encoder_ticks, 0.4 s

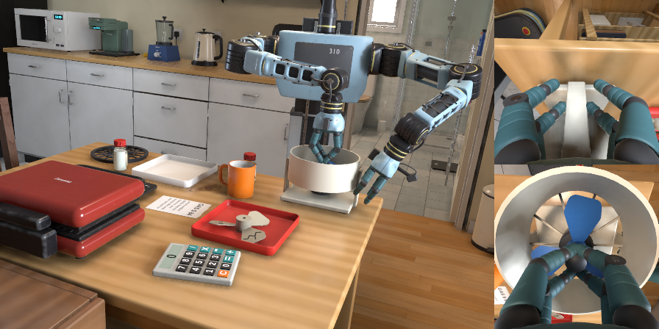R joints 89 7 -96 81 90 -84 -6, 457 45 132, 0 0 -100, 17 98 0, 0, tips 20 -3 129, 19 4 131, -19 5 130, -19 -7 130. L joints 83 49 -105 89 112 -58 -162, 482 165 51, -9 -43 -90, 98 -20 0, 45, tips 18 31 131, 19 -31 131, -19 -22 131, -19 21 130. Torso joints 655. Base. Camera 1736 31 498, -94 -15 -30, -18 98 6
3060,2122,959,2968,3070,1090,1983,0,20,-3,129,19,4,131,-19,5,130,-19,-7,130,2991,2606,849,3062,3319,1384,204,45,18,31,131,19,-31,131,-19,-22,131,-19,21,130,655,0,0,2048

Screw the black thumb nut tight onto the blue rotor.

3063,2123,955,2971,3070,1092,2731,1,19,4,126,19,-11,122,-19,-8,123,-19,5,124,2993,2606,846,3062,3322,1386,202,45,18,31,131,19,-31,131,-19,-1,123,-19,0,122,656,0,0,2048
